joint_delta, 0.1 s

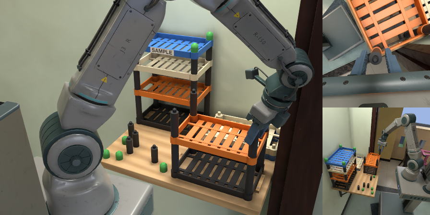R joints 47 29 -9 106 24 59 -134, 355 -330 971, 15 31 -94, 90 -44 0, 35. Torso joints 523. Base. Camera -438 -396 1473, 81 33 -47, 37 -93 -3

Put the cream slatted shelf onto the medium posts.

R505485496483490531508500 B500500500
